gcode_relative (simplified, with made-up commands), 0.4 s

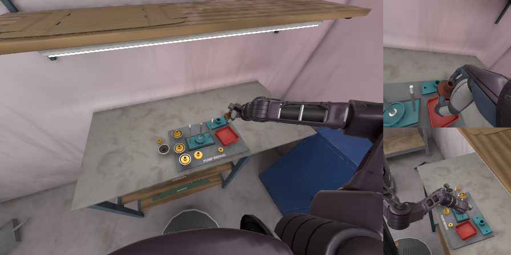R 508 -230 1083, 16 36 -92, 91 -42 0, 22, tips 17 16 91, 14 62 92, 5 38 53, -9 36 47, -18 35 43. Base. Head -7 52. Camera 125 -14 1523, 62 -7 -78, -12 -99 0

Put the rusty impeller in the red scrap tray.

G91 G1 X1.4 Y-12.2 Z-47.8 A0.0 B0.0 C1.9 S6.4
M100 (thumb) -0.5 -2.4 1.3
M100 (index) -0.7 2.8 2.2
M100 (little) -0.4 0.8 -1.2
